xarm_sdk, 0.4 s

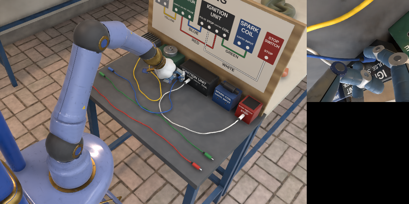R 626 19 33, 55 -22 -80, 83 12 54, 29, tips 0 29 103, 17 10 147, -16 9 147. Base. Camera -163 -534 910, 52 44 -73, 69 -72 5
arm.set_servo_cartesian([625.8, 18.6, 32.8, 146.1, 14.4, 88.5])
arm.set_gripper_position(172)
arm.move_thumb(0.0, 28.8, 102.7)
arm.move_index(16.9, 9.6, 146.9)
arm.move_middle(-16.4, 9.4, 146.6)
base.move(0.0, 0.0, 0.0)

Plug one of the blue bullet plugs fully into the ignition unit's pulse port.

arm.set_servo_cartesian([622.0, 19.1, 34.4, 146.6, 14.6, 89.6])
arm.set_gripper_position(159)
arm.move_thumb(0.0, 28.7, 102.7)
arm.move_index(14.4, 7.8, 146.7)
arm.move_middle(-13.9, 7.9, 146.6)
base.move(0.1, 0.0, 0.0)
